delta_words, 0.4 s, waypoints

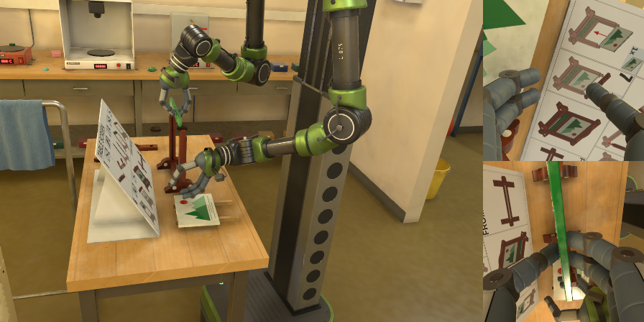R -173 463 1253, 4 99 14, 95 -8 31, 2, tips 0 -10 144, 12 9 146, -12 9 146. L -135 634 1064, -71 64 -29, -53 -76 -39, 45, tips 0 32 146, 12 -31 146, -12 -31 147. Base. Camera 721, 4 45 89, 100 -8 0

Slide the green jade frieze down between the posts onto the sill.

R right 8 down 25 away 1 tipaway 4 close 1t500526485i500479489m500478489 L right 0 close 1t500500500i500500500m500500500 B500500500
